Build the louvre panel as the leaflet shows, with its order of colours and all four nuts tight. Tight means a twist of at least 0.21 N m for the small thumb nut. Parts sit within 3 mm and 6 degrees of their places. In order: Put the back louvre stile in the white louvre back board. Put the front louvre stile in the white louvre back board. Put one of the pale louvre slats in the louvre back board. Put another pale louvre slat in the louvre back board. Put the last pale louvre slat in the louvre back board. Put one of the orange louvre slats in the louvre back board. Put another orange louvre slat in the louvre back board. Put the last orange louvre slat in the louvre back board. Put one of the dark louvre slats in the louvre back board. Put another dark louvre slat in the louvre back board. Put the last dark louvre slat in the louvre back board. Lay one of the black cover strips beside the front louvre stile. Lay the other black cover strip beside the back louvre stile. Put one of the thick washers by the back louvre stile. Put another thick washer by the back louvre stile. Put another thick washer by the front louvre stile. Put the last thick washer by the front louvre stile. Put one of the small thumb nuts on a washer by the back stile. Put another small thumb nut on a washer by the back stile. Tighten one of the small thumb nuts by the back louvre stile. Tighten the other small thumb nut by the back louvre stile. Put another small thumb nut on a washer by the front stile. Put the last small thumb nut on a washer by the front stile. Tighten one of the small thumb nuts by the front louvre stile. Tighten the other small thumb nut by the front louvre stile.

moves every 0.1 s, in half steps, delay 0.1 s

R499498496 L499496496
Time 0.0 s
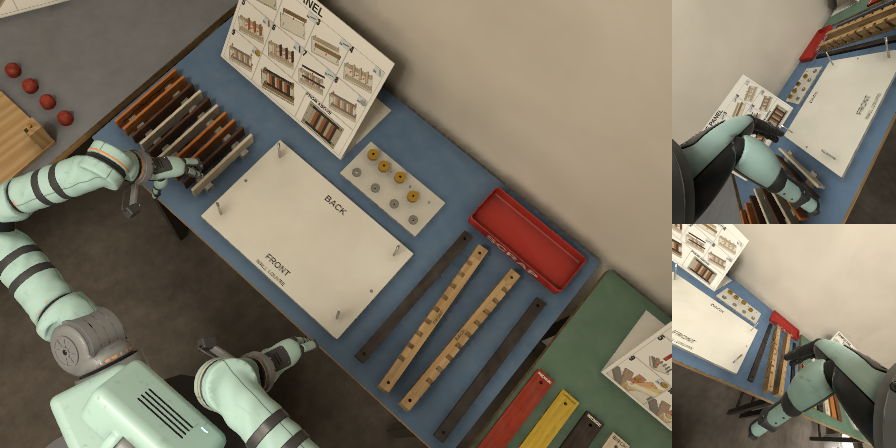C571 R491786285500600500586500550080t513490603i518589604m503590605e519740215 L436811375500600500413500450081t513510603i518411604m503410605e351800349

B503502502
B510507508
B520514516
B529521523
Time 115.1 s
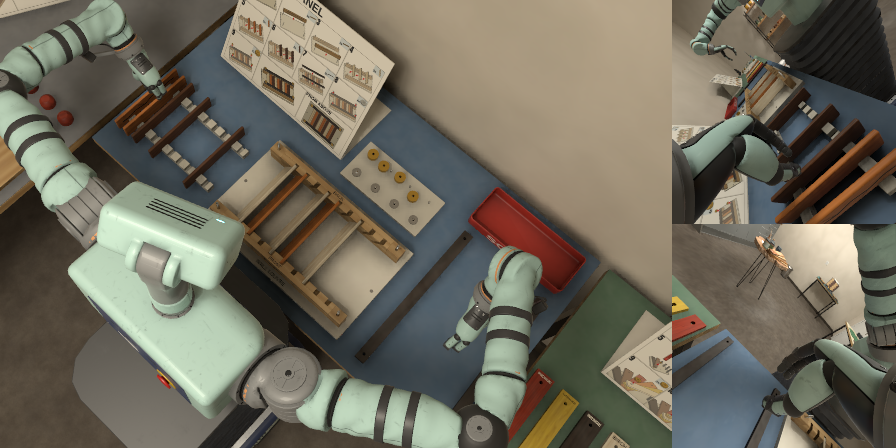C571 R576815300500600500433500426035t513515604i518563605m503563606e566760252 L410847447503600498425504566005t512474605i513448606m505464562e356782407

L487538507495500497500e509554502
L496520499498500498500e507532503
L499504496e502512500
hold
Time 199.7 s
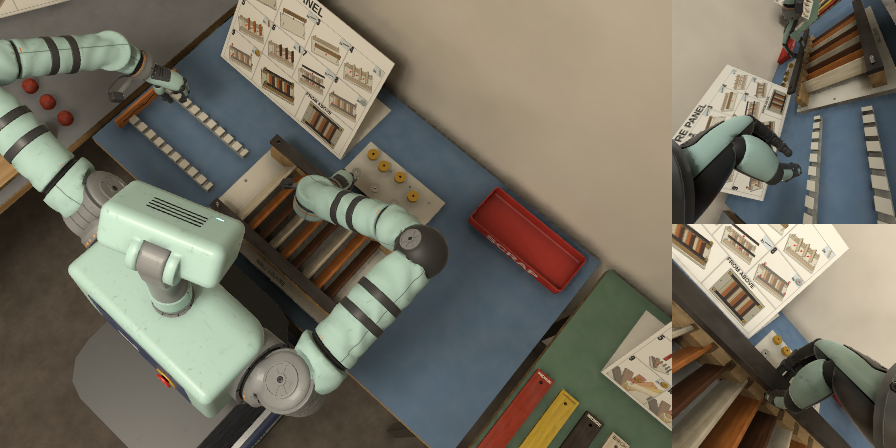C571 R518846385501600500567500574021t513523604i518556605m503557605e548761325 L427831434500600500400500496005t513474605i513448606m506464562e355751396

R499498496
R499502496
R500506498
R500508498
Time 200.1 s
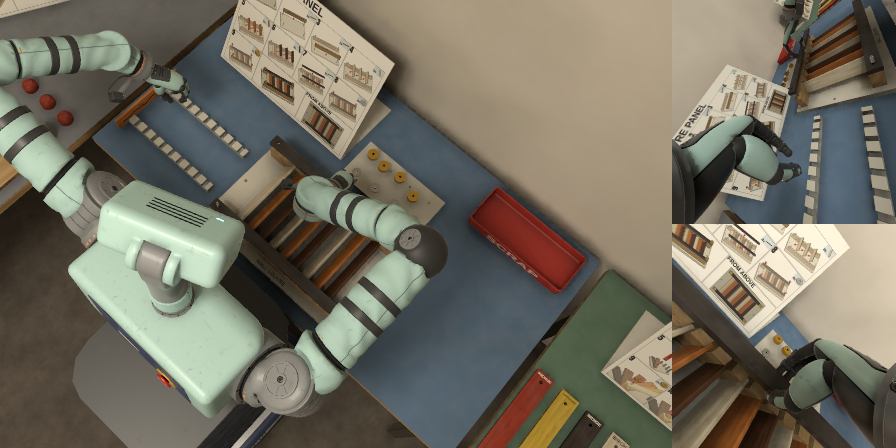C571 R518847385501600500567499575021t513523604i518556605m503557605e548761325 L427831434500600500400500496005t513474605i513448606m506464562e355751396

R499508496
R499506496
R500506498
R500506498
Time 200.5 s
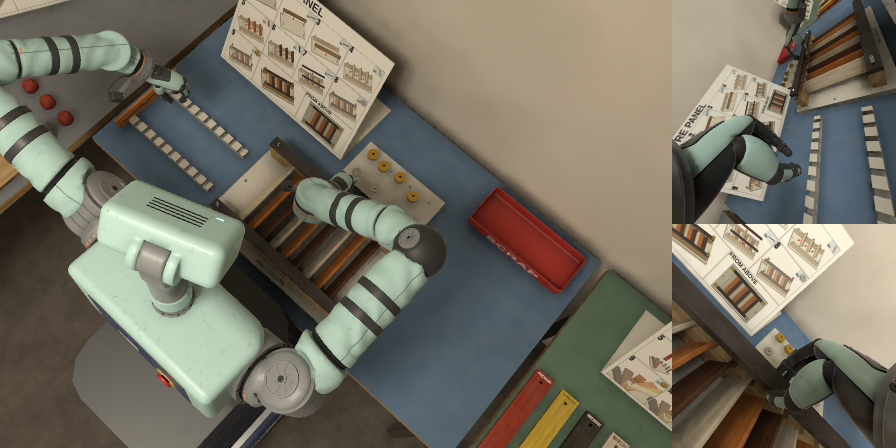C571 R518849385501600500567500574021t513523604i518556605m503557605e548763325 L427831434500600500400500496005t513474605i513448606m506464562e355751396

R501506496
R501508496
R500508498
R500496498
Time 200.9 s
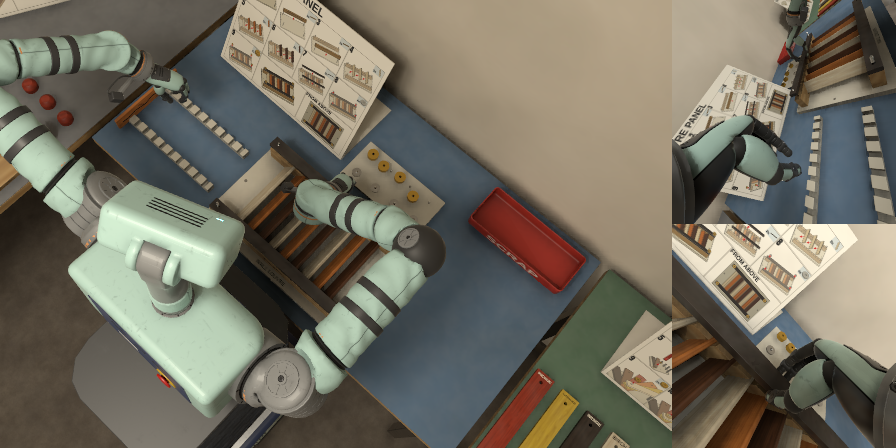C571 R518851385501600500567499574021t513523604i518556605m503557605e548764326 L427831434500600500400500496005t513474605i513448606m506464562e355751396

hold
hold
hold
hold
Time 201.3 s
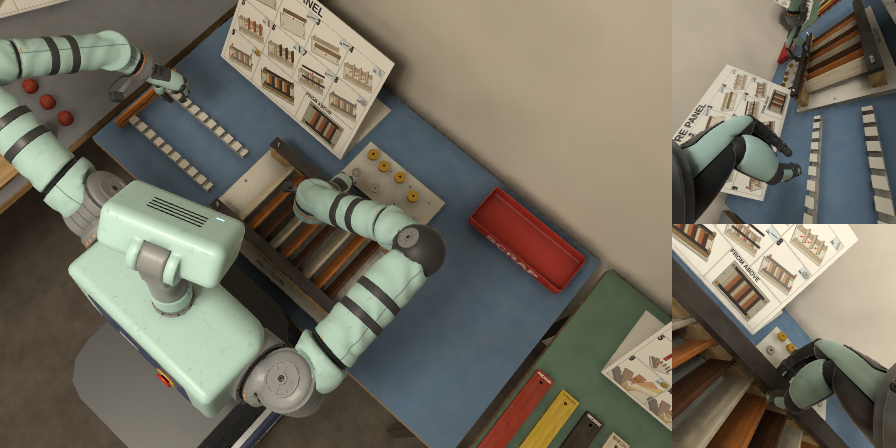C571 R518851385501600500567500574021t513523604i518556605m503557605e548764326 L427831434500600500400500496005t513474605i513448606m506464562e355751396

hold
hold
R501494496
R501490496500500498500
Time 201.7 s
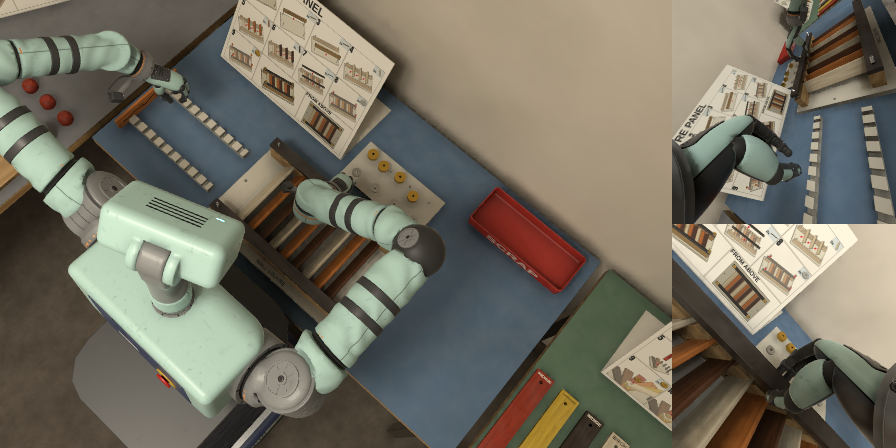C571 R518851385501600500567499574021t513523604i518556605m503557605e548764326 L427831434500600500400500496005t513474605i513448606m506464562e355751396

R500490498
R500492498498500498500
R499498496
R499504496500500498500
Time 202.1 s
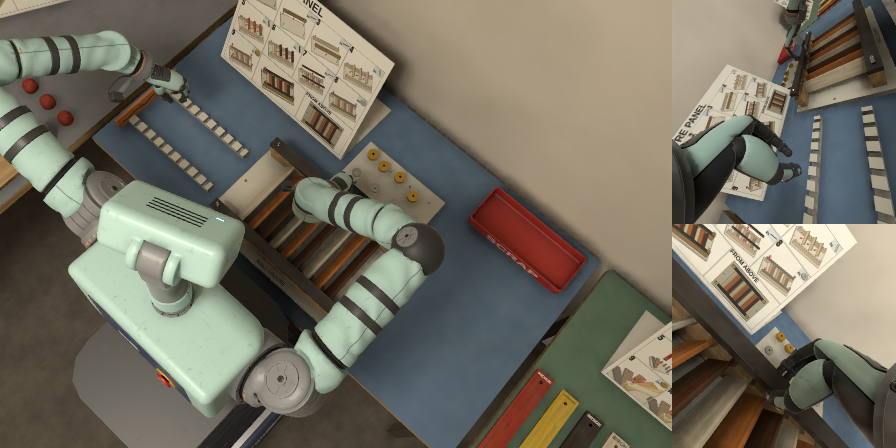C571 R518850385502600499567500574021t513523604i518556605m503557605e547763326 L427831434500600500400500496005t513474605i513448606m506464562e355751396

R502506498
R502506498
R499508496
R500508498
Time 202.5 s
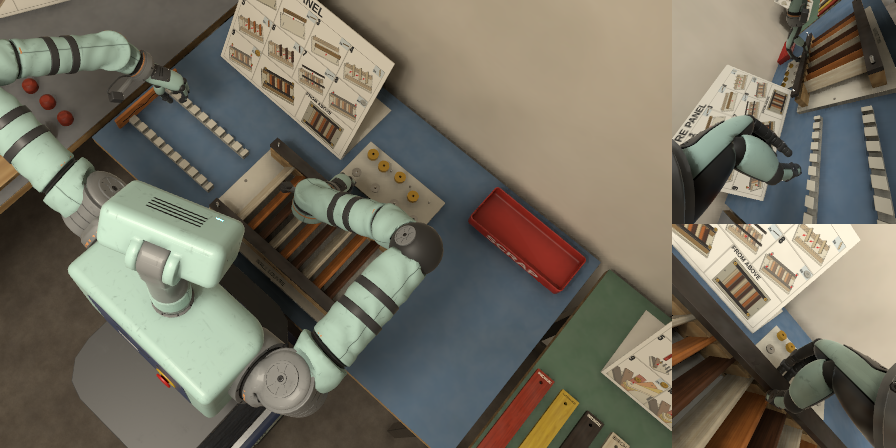C571 R518852385503600499567499574021t513523604i518556605m503557605e547764327 L427831434500600500400500496005t513474605i513448606m506464562e355751396

R502502498i499488496m501494498
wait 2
R499498496t501513497i499491498m500495499
Rt500505499i500497499m500498499
Rt500499500i500501500m500501500
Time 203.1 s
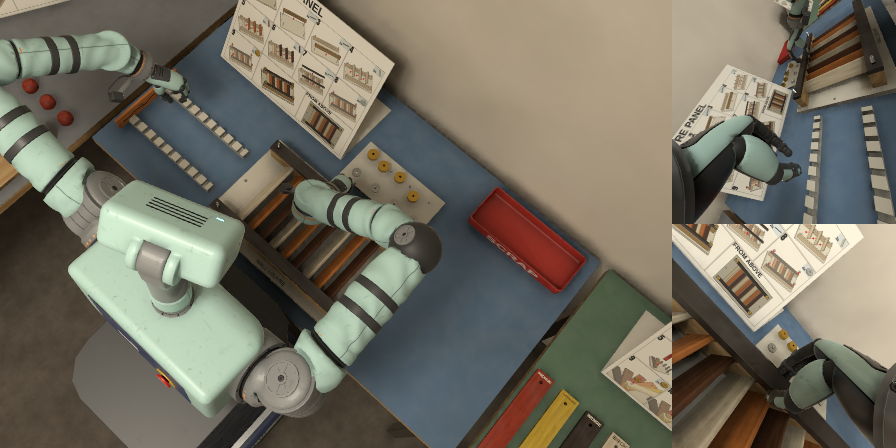C571 R518853385503600499567499574022t513523604i517557605m504557605e546765327 L427831434500600500400500496005t513474605i513448606m506464562e355751396

Rt500499500m500501500
Rt500498500i500501500m500502500
Rt500498500i500502500m500502500
Rt500494500i500505500m500505500
Ri500505500m500504500
Ri500503500
hold
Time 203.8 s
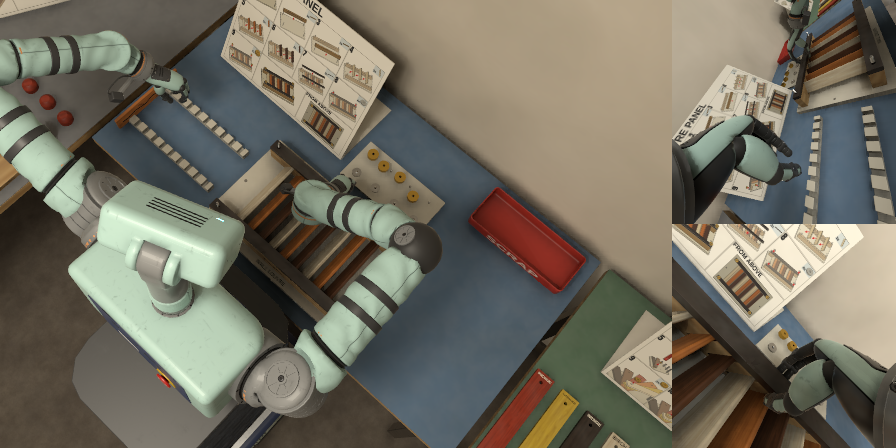C571 R518853385503600499567499574032t513517604i518562605m504562605e546765327 L427831434500600500400500496005t513474605i513448606m506464562e355751396

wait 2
Ri500501500
Rt500495501i499507501m500493497
Rt500486501i498516501m500479483
Rt500478499i496521499m501476469
Rt500479498i496519497m501481464
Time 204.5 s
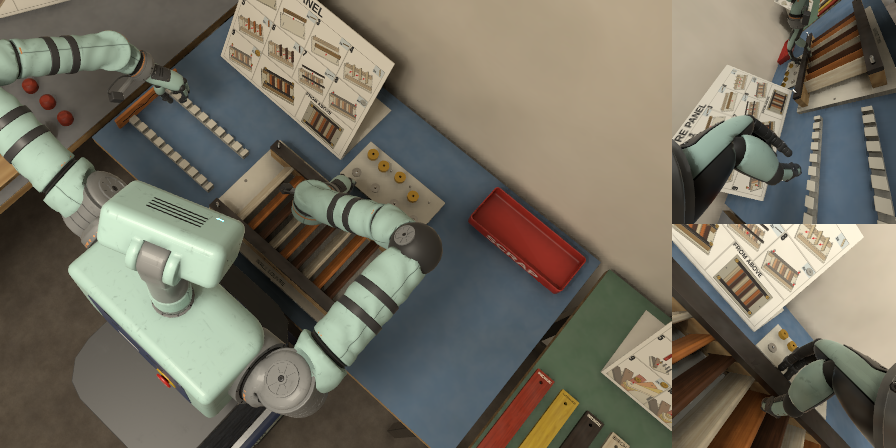C571 R518853385503600499567499574040t512511605i517570607m504557602e546765327 L427831434500600500400500496005t513474605i513448606m506464562e355751396

Rt500485498m502483470
hold
Rm500498494
Rm500499495
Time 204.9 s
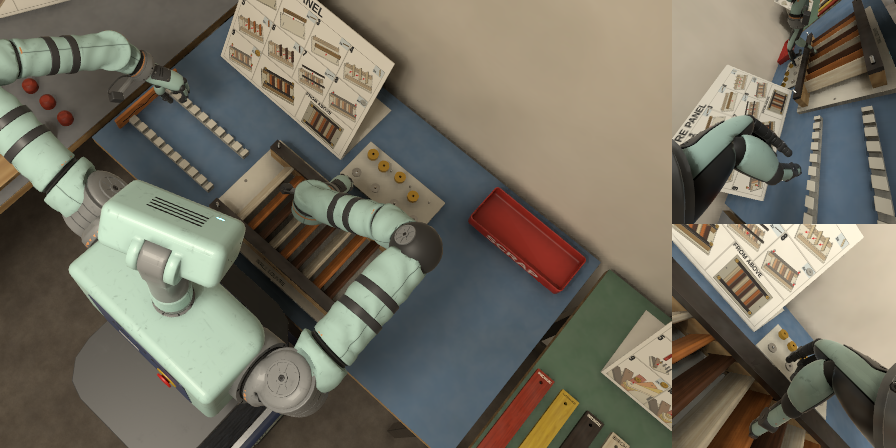C571 R518853385503600499567499575060t512490603i513588604m505537567e546765327 L427831434500600500400500496005t513474605i513448606m506464562e354751396

hold
hold
hold
R499482496
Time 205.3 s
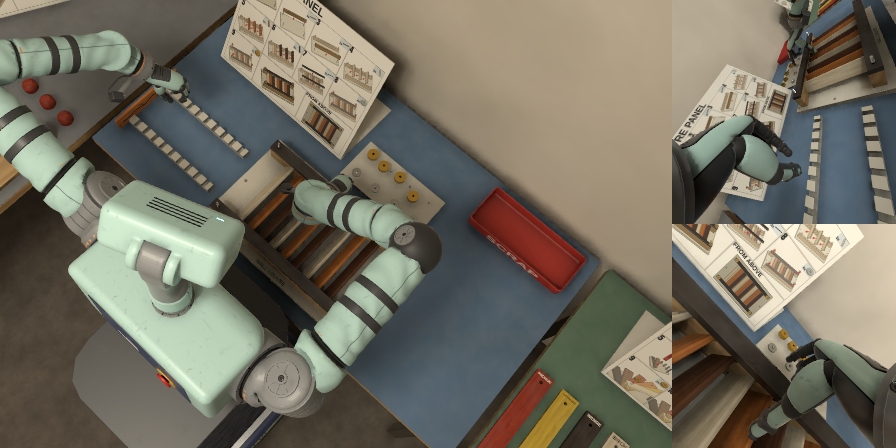C571 R518853385503600499567499574060t512489603i513589604m505536563e546765327 L427831434500600500400500496005t513474605i513448606m506464562e355751396

R503464495502502502500t500507501i500494501
R515446495503510504500t501510499i500487495
R529436492503522504500t500514494i500483489
R554452487501540504500t500513488i500486487
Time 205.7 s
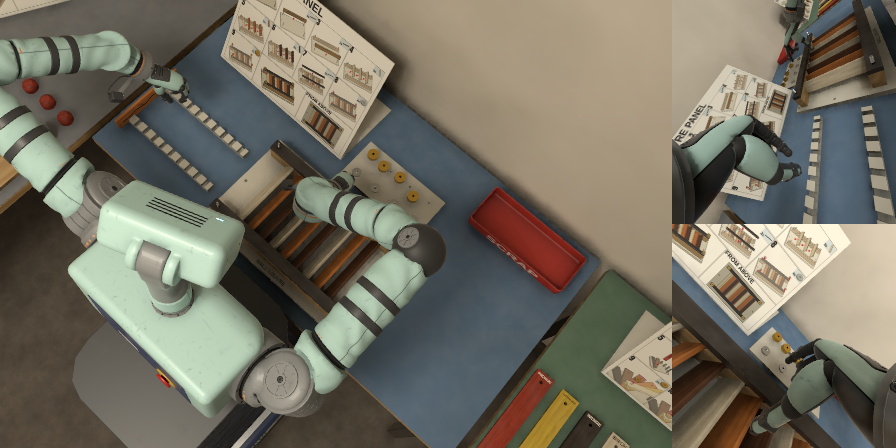C571 R520846385501600500569499572052t513495604i513582604m505536562e548760325 L427831434500600500400500496005t513474605i513448606m506464562e355751396

R576476484500556502500t500511488i500490491
R586490482500564500500t501511492i501491497
R590496482500566500500t500510496i500497499
R590498482500566500500t500502500
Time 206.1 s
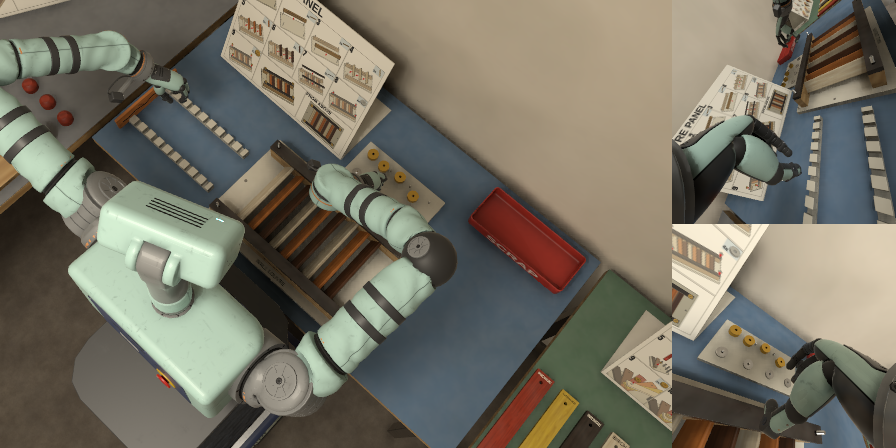C571 R532840382499600501589500546030t513509593i513567592m505536562e551756320 L427831434500600500400500496005t513474605i513448606m506464562e355751396

R590500482498566498500t500502499i501495499m500500499
R590508482498566498500t500499499i500498500m500501500
R582518481500562498500
R562538485500546498500t500505499i500496499m500500499
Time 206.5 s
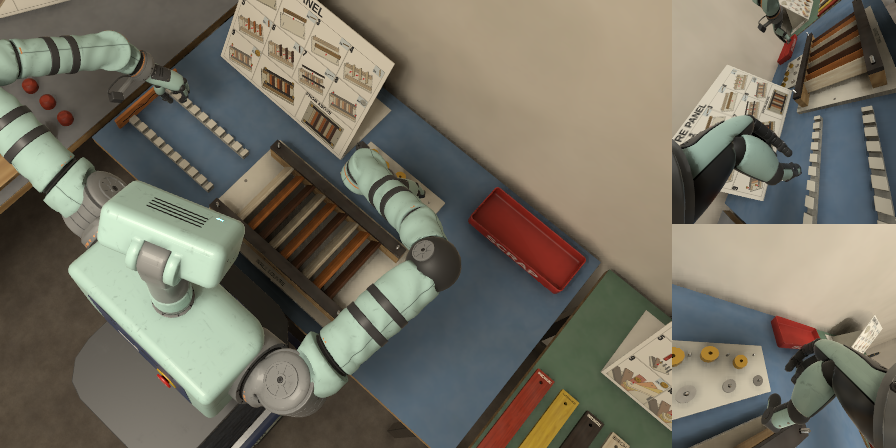C571 R555841379499600500600501491022t513515591i514561591m505536562e552759319 L427831434500600500400500496005t513474605i513448606m506464562e355751396

R539558490500528498500t500503500i500500501m500499500
R519568494502514498500i500497499
R505566497i500502500m500500501e500560510
R502552498i500501500
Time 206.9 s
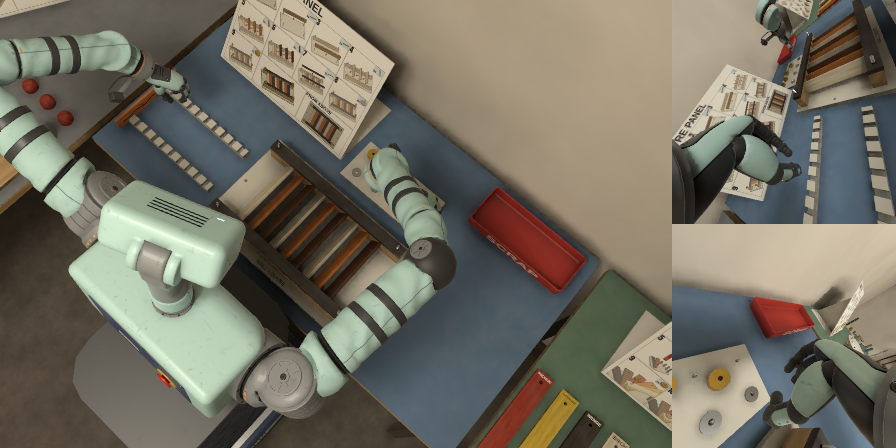C571 R565853377499600500594501466018t513517590i514560591m505536562e553770322 L427831434500600500400500496005t513474605i513448606m506464562e355751396

R499536496
R499516496
hold
hold
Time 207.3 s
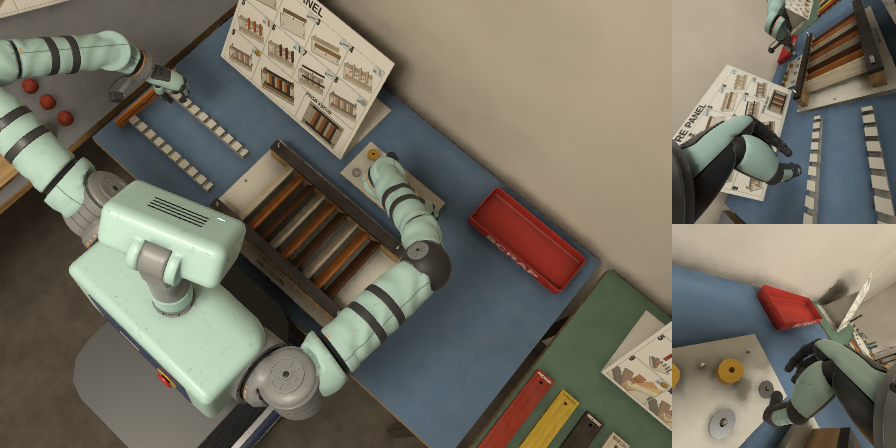C571 R565862377500600500594500466019t513517590i514561591m505537563e552777323 L427831434500600500400500496005t513474605i513448606m506464562e355751396

R500498498
R500500498
R500510498
R497520496
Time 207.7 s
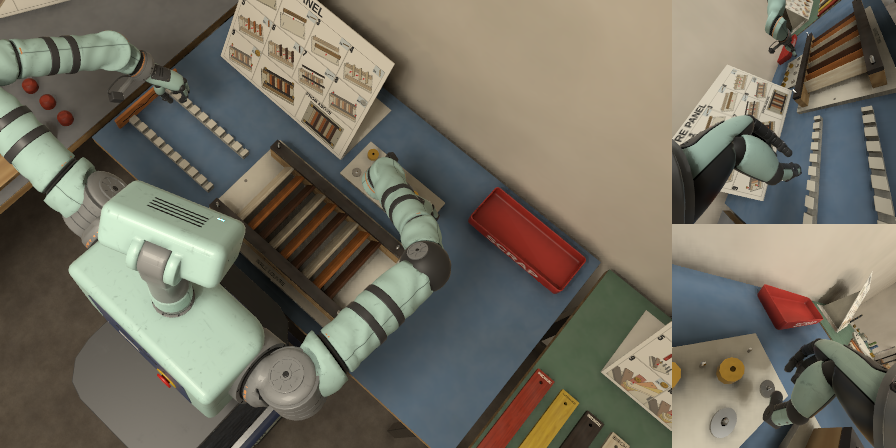C571 R565862377500600501594500466019t513517590i514561591m505537563e552777323 L427831434500600500400500496005t513474605i513448606m506464562e355751396

R497526496
R500528498
R502522498
R501512496500500500500
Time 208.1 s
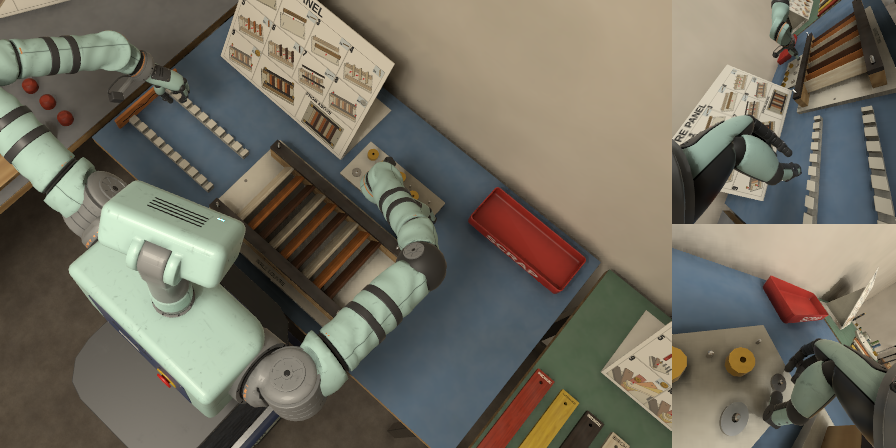C571 R564869377500600500594500466019t513517590i514561591m505537563e551782324 L427831434500600500400500496005t513474605i513448606m506464562e355751396

R499504496
hold
Ri500501501
Rt501503500i500498501
Rt501505500i500496501
hold
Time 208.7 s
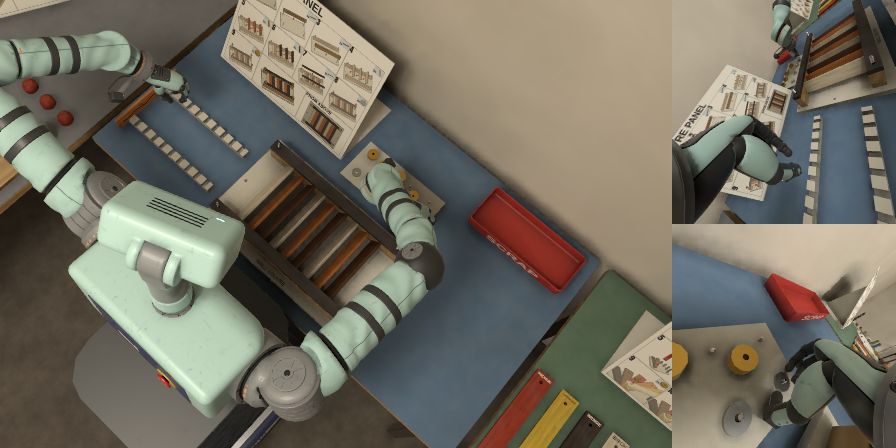C571 R565870377500600500594500466019t513518590i514561591m505537563e551783324 L427831434500600500400500496005t513474605i513448606m506464562e355751396

Ri501495500
Ri500495500
Rt500501500
Rt500502500i500496500
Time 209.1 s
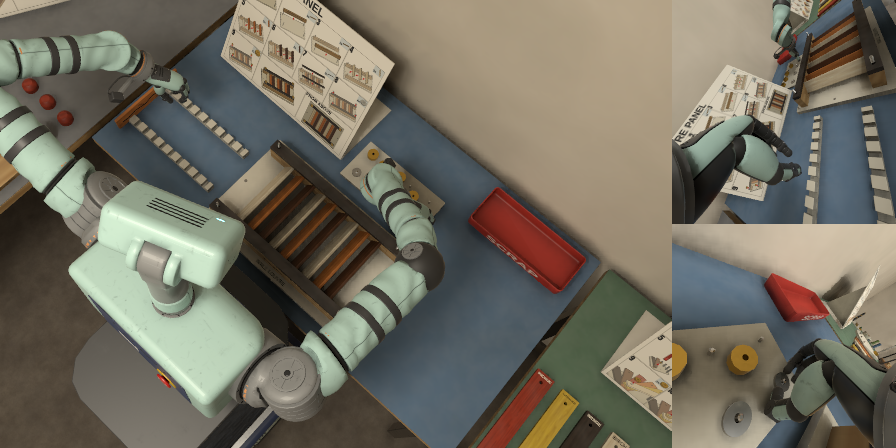C571 R565870377500600500594500466011t514522590i514557591m505537563e551783324 L427831434500600500400500496005t513474605i513448606m506464562e355751396

Rt500503500i500496501
Ri500498501
Rt500500499i500499500
Rt501502498i501497498m500500498
Rm500500497
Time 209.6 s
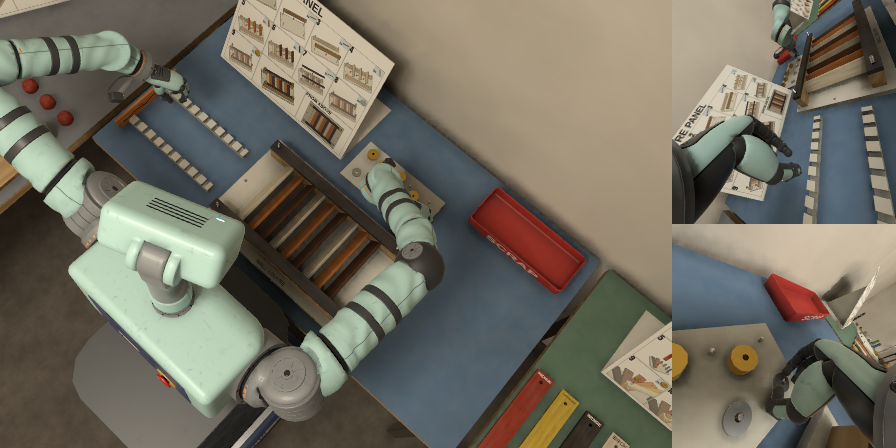C571 R565870377500600500594500466009t514524591i515554592m505537563e551783324 L427831434500600500400500496005t513474605i513448606m506464562e355751396

Rt501504499i501496499
Rm500500497
Rt500504499i500495499m500500497
Rt500505499i500494498
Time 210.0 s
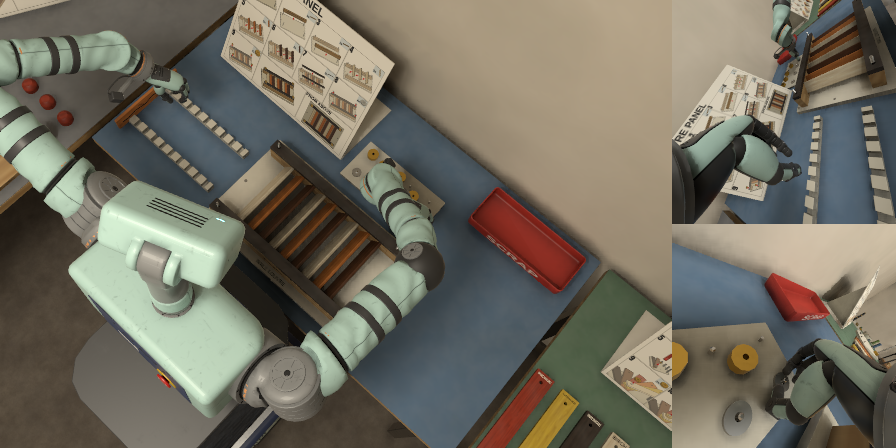C571 R564870377500600500594500466008t515524590i515554591m505537560e551783324 L427831434500600500400500496005t513474605i513448606m506464562e355751396

R500490498t500506498m500500497
R499480496i501493497
R499464496t501507497i502492496m500500498
R500446498
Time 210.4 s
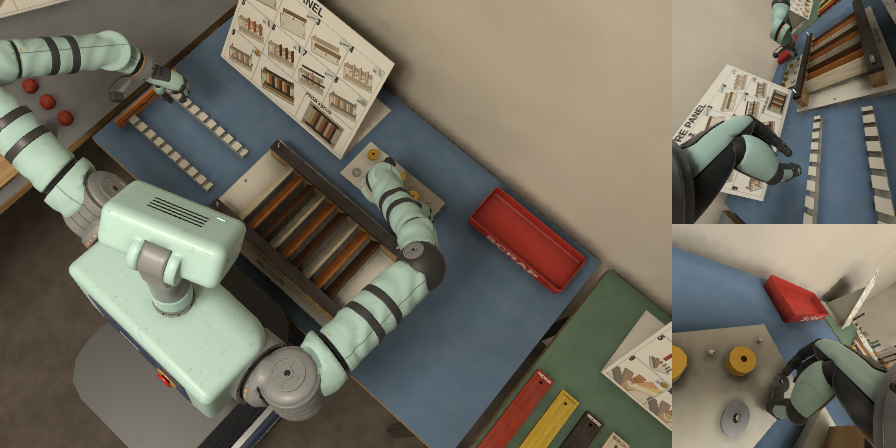C571 R565868377500600500594500466008t514524590i515554592m505537556e551782324 L427831434500600500400500496005t513474605i513448606m506464562e355751396

R500428498t501508497m500501498
R499416494
R494416481
R485426466
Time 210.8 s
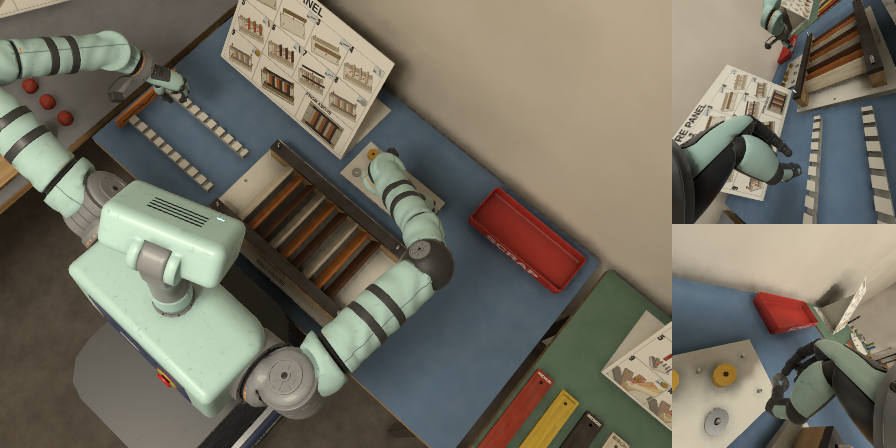C571 R564853377500600501594500466009t515524591i516553591m505537554e553770322 L427831434500600500400500496005t513474605i513448606m506464562e355751396

R470452443
R460478424
R459494421e521484461
R461504426
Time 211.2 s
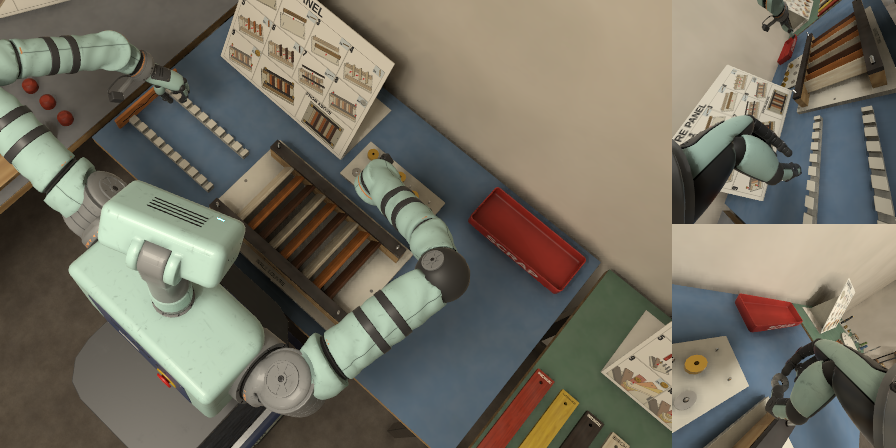C571 R558843365500600501594500466009t515524591i516553591m505538554e556759313 L427831434500600500400500496005t513474605i513448606m506464562e355751396

R474516450
R489524476
R496518491
hold
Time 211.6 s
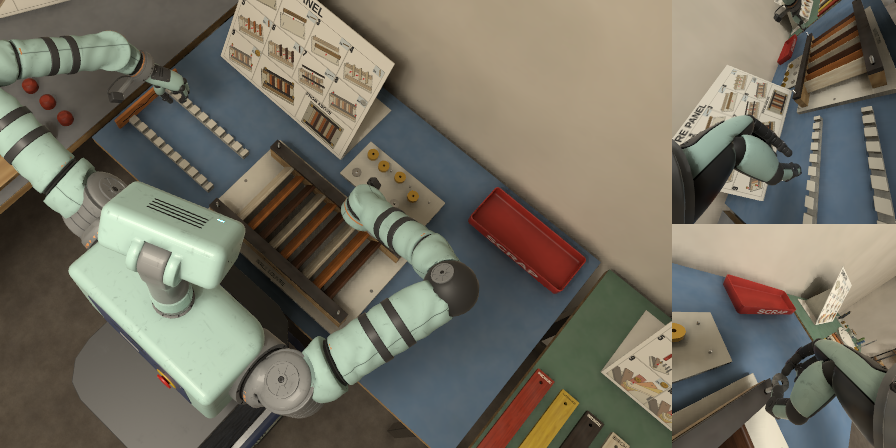C571 R553846355500600501594500466009t515524591i516553591m505538554e559760309 L427831434500600500400500496005t513474605i513448606m506464562e355751396

R499498496
hold
hold
hold
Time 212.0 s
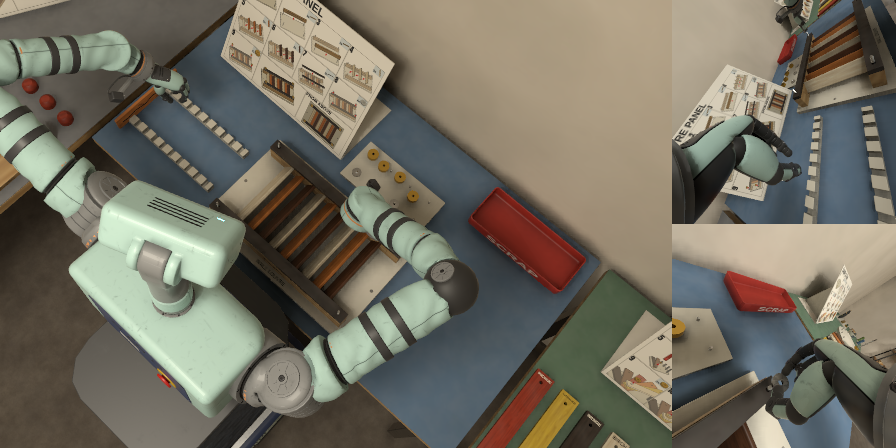C571 R552847355500600500594500466009t515524591i516553591m505538554e559760310 L427831434500600500400500496005t513474605i513448606m506464562e355751396

R500502498
R499508496
R499508496
R500508498
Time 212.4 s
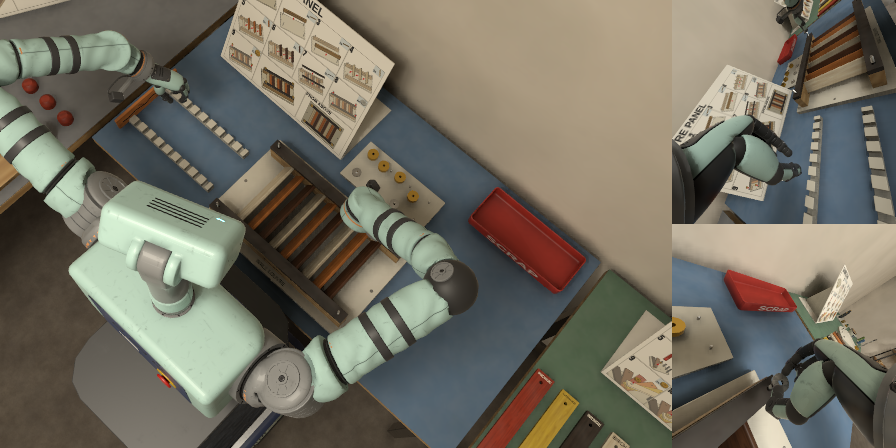C571 R552848354500600500594500466009t515524591i516553591m505538554e559761310 L427831434500600500400500496005t513474605i513448606m506464562e355751396

R500510498
R499512496
R502514498
R502518498t500506498i500494498m500500499
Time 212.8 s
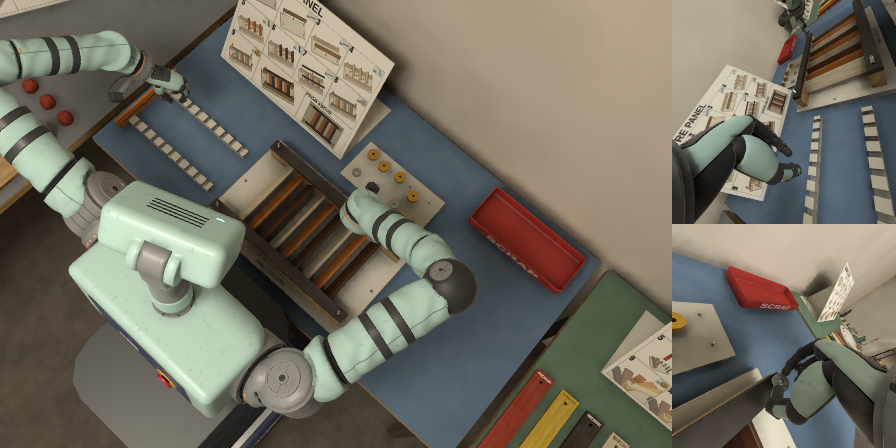C571 R552851354500600500594500466009t515524591i516553591m505538554e559763311 L427831434500600500400500496005t513474605i513448606m506464562e355751396

Rt500502499i500498499
R500502498t500499500i500501500m500500501
Rt500498500m500500501
Rt500497500i500502500
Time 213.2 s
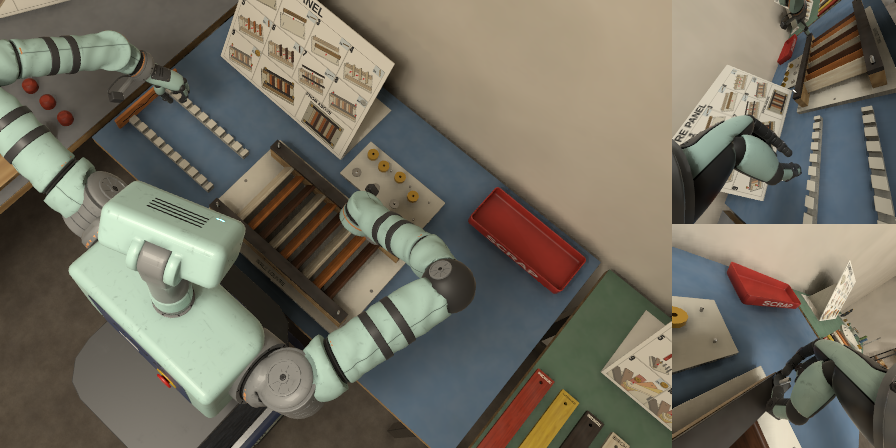C571 R552853354500600500594500466009t514524591i515554591m505538553e559765311 L427831434500600500400500496005t513474605i513448606m506464562e355751396

Rt500497500i500503500
Rt499494500i499507500m500500501
Rm500499504
Ri499505500m500499506
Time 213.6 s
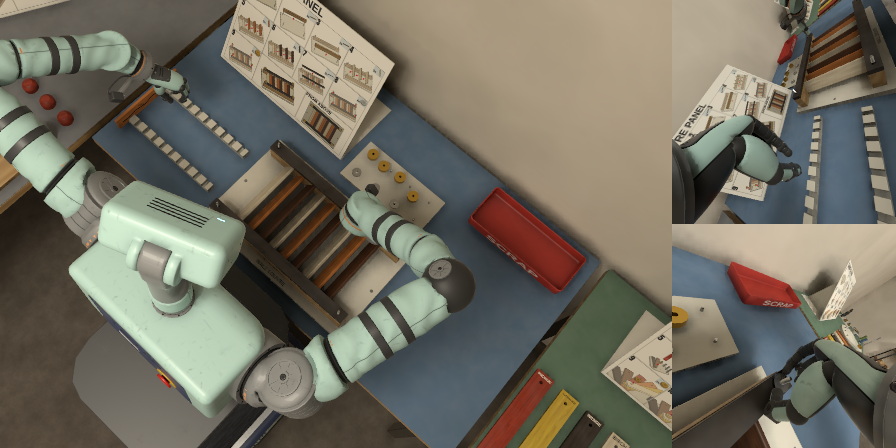C571 R552854354500600500594500466014t514520591i515557591m505538554e559765311 L427831434500600500400500496005t513474605i513448606m506464562e355751396

Rt500499500i499502500m500499506
Rm500500504
Rm500500503
hold
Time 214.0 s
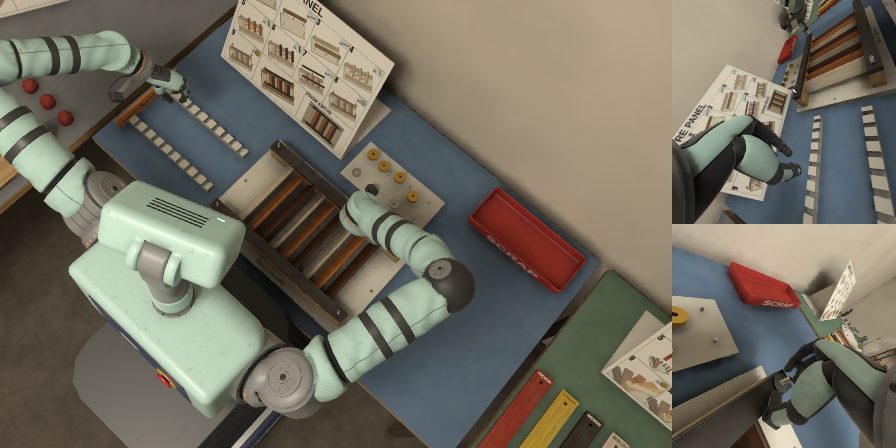C571 R552854354500600500594500466020t514517591i514561591m505536561e559765311 L427831434500600500400500496005t513474605i513448606m506464562e355751396

hold
Lt500501500i499498500
Lt500508501i499489501
Lt500521501i499476501
Lt500531499i499469499
Lt500530497i500473497
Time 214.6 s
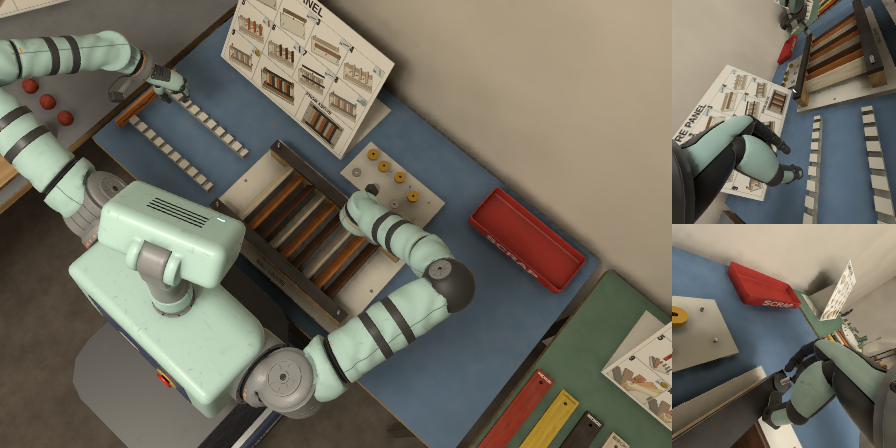C571 R552854354500600500594500466019t514517591i514561591m505536562e559765311 L427831434500600500400500496017t513481606i512438607m506464562e355751396

Li501484497
hold
hold
hold
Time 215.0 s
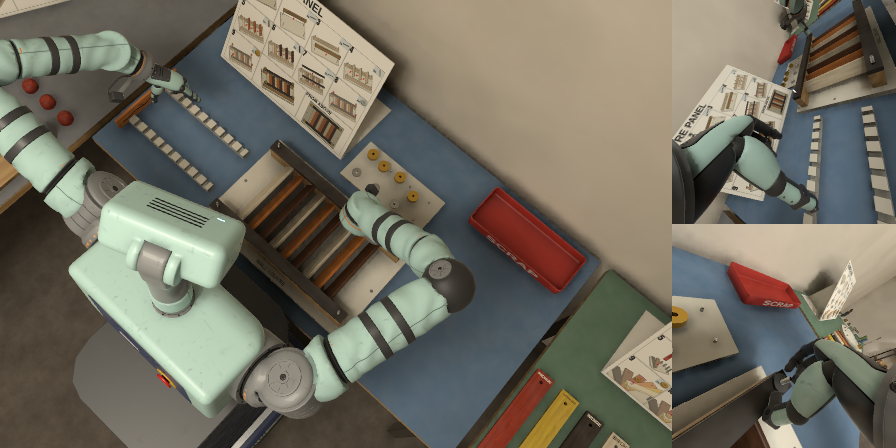C571 R552854354500600500594500466019t514517591i514561591m505536562e559765311 L427831434500600500400500496059t513509603i513412604m506464562e355751396

hold
hold
R499486496 L515498493500502500500t500496501i500501500
R499474496 L534500487500504500500t501490499i500507501
R502458498 L560500482500506500500t501486495i500512495
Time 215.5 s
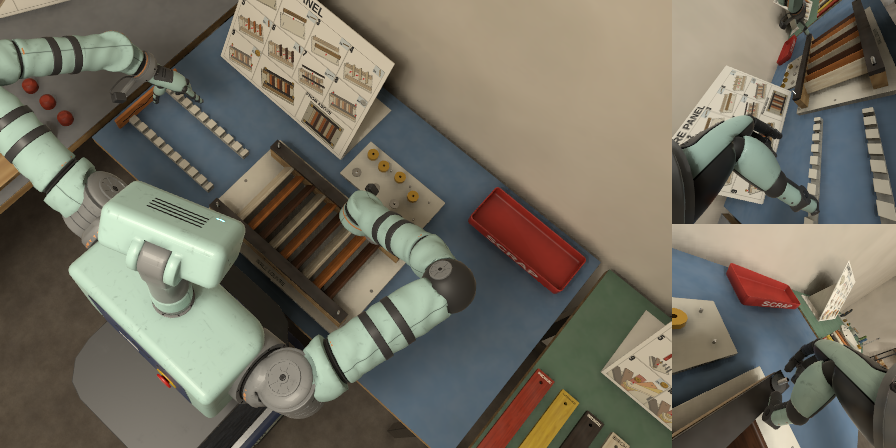C571 R552852354500600500594500466019t514517591i514561591m505536562e559764311 L430832433500600500400500497058t513509603i513413605m506464562e355751397

R502446498 L581502475500508500500t500485489i500511491
R500454498 L592504473502510500500t500488488i500508489
R500468498 L596504472502510500500t500489491i500507488
R500482498 L598502472500510498500t500490495i500509493
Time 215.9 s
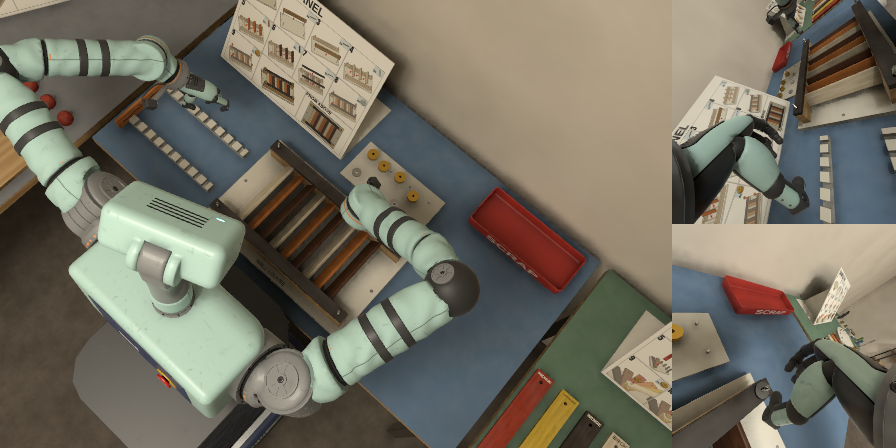C571 R552843354500600500594500466019t514517591i514561591m505536562e559757309 L448833429500600500400500504033t513491593i513428597m506464562e360761406

L598504470500510498500t500496500i500500499
L598504470502510500500t500498499i501504498m500500499
L598502470502510500500i500503500m499500500e581548545
R501498496 L596504470502510498500t500498499i500502498
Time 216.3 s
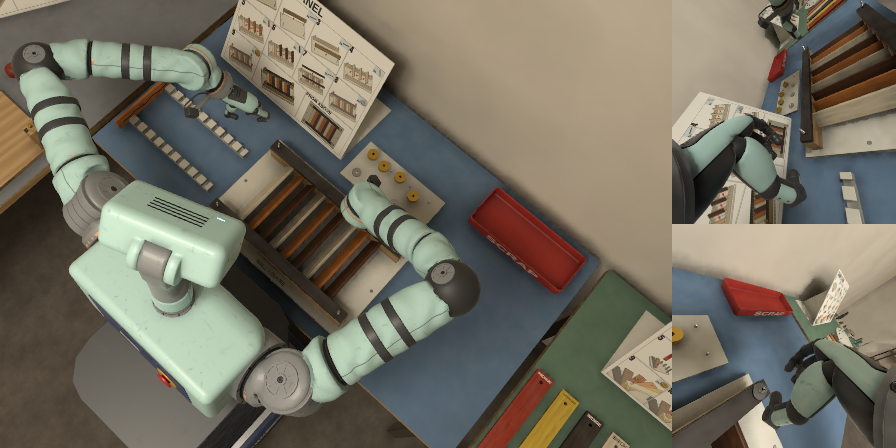C571 R552841354500600500594500466019t514517591i514561591m505536562e559756308 L470835423500600500401500512024t513485591i513434592m506464562e373777419

L596504470500510498500i500503500
L596504470500510500500t500499500i500502499
L596506470502510500500t500499500i501504499m501500497
L596506470502510498500t500501500i500500501m501500500
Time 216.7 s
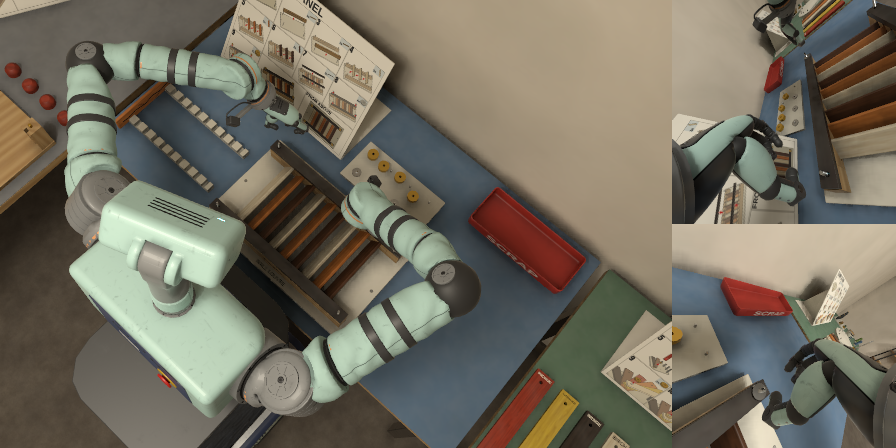C571 R552841354500600500594500466019t514517591i514561591m505536562e559756308 L492836417500600500402500520020t513483590i514437591m505464562e394785426

L596504470500510498500t500499500i500502500m501500500
L596504472500510498500t501500500i500500501m500500502
L594506473502510500500t500499500i500502499m499500500
L590514471502510500500i500499500m500500501
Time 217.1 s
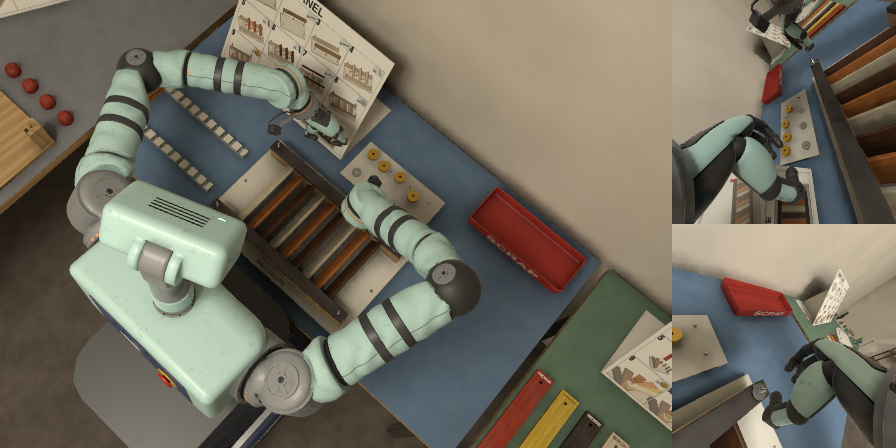C571 R552841354500600500594500466019t514517591i514561591m505536562e559756308 L514838412500600499404500528019t514483590i514439591m506464562e416791426

L581524475502510498500
L560544482i500499500
L538560488502504498500
L517568494
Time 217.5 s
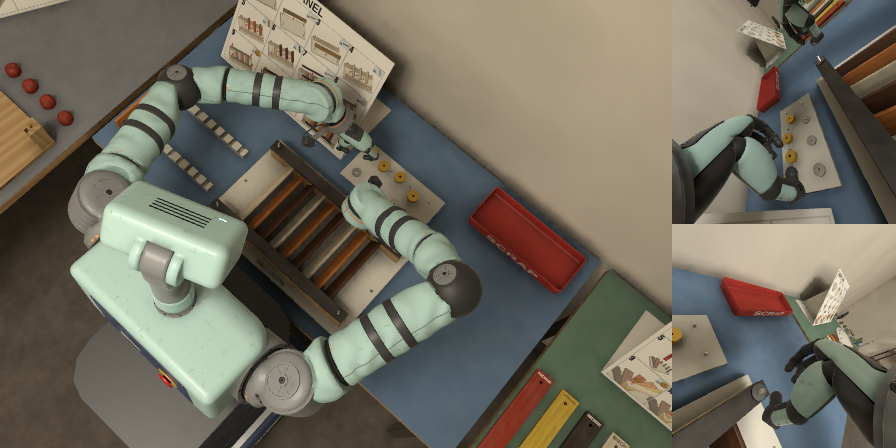C571 R553841354500600500594500466019t514517591i514561591m505536562e559756308 L530846407500600500406500533019t513483590i514438591m506464563e435796421

L502568500
L496556501
L496538501
L498518498
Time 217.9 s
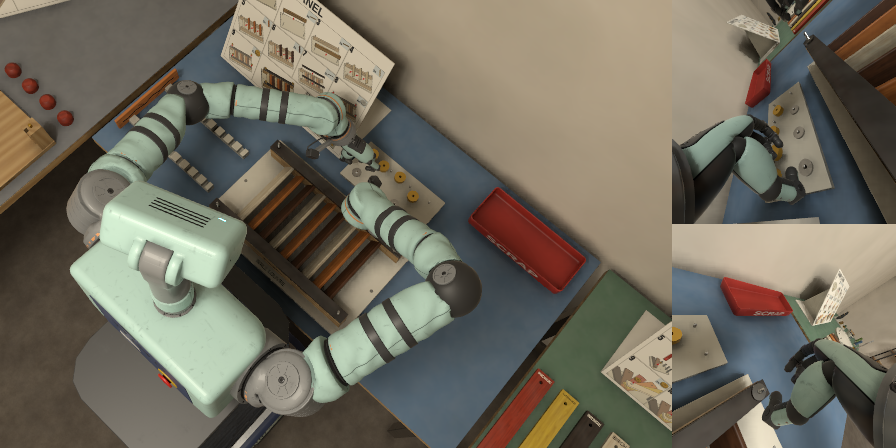C571 R552841354500600500594500466019t514517591i514561591m505536562e559756308 L531860407500600500406500534019t513483590i514438591m506464563e438805417

hold
hold
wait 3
R496498501
hold
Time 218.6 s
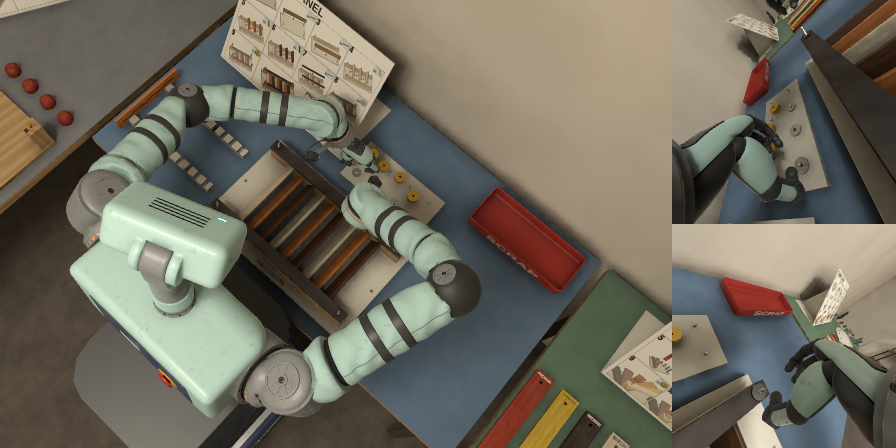C571 R553841354500600500594500466019t514517591i514561591m505536562e559756308 L531861407500600500406500534019t513483590i514438591m506464563e438806416

hold
hold
L498510498
L498522500
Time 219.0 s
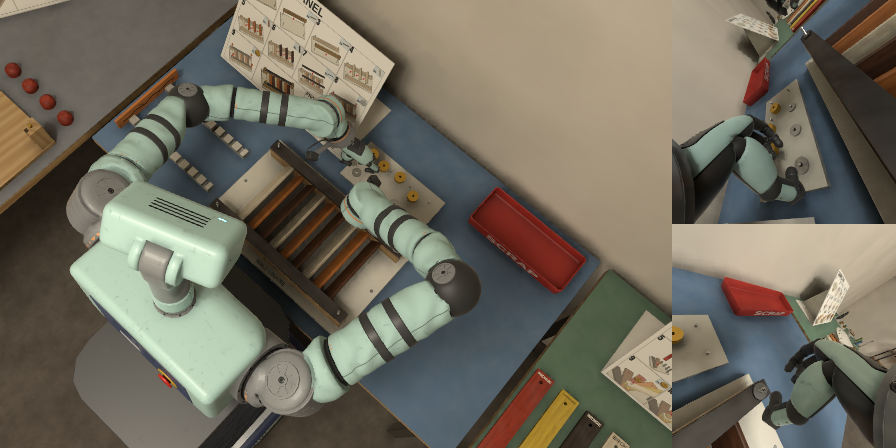C571 R552841354500600500594500466019t514517591i514561591m505536562e558756308 L531862407500600501406500534019t513483590i514438591m506464563e438806416

L498528500
L498530498500500500500
L497522496
L498512498
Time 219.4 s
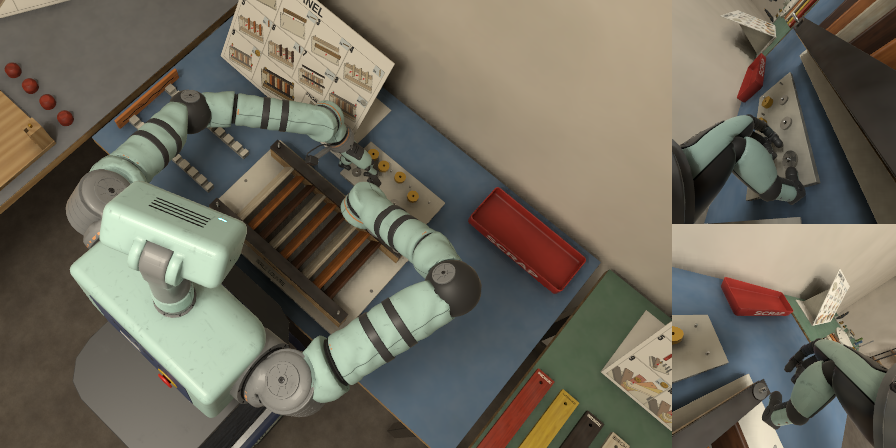C571 R552841354500600500594500466019t514517591i514561591m505536562e558756308 L531869407500600500406500534019t513483590i514438591m506464563e438810415

hold
L498498498
Lt501498500i500502501
Lt501495500i500504501
hold
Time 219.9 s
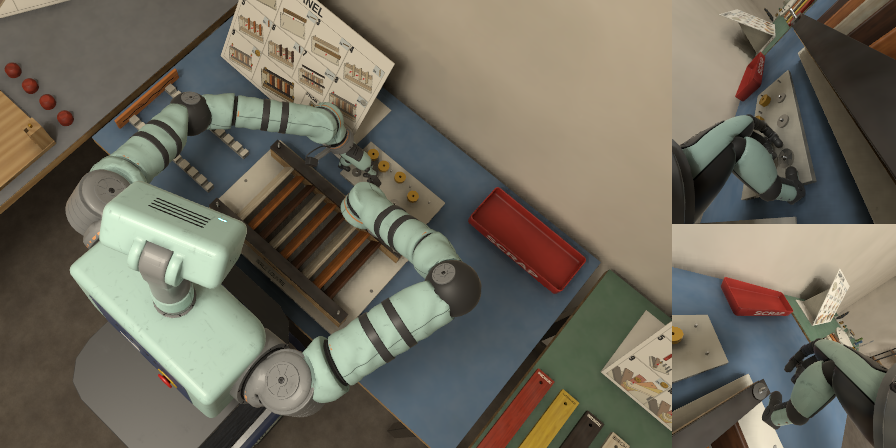C571 R552841354500600500594500466019t514517591i514561591m505536562e558756308 L531870407500600500406500534018t514482590i514439591m506464563e438811414

Li500505500
Li501505500
Lt500499500i501505500
Lt500499500i500504500
